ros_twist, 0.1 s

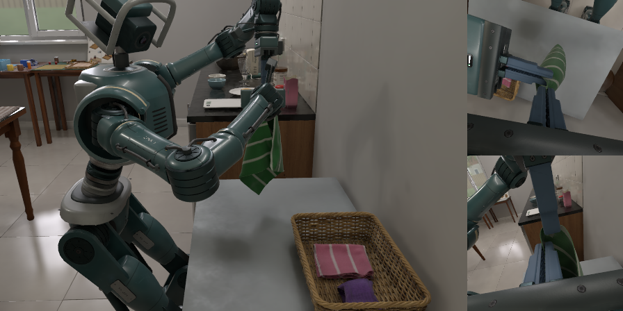R 404 -13 1132, 0 98 -20, 100 0 1, 4. L 420 0 1170, -1 -17 -98, -8 98 -17, 2. Base. Camera 318 -1151 1395, 1 93 -36, 100 -1 -1

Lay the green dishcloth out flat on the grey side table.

right_twist: {linear: {x: 0.013, y: 0.010, z: -0.073}, angular: {x: -0.25, y: -0.02, z: 0.00}}
right_gripper: {position: 0.007}
left_twist: {linear: {x: 0.000, y: 0.001, z: 0.000}, angular: {x: -0.12, y: 0.16, z: 0.76}}
left_gripper: {position: 0.000}
cmd_vel: {linear: {x: 0.000, y: 0.000}, angular: {z: 0.00}}
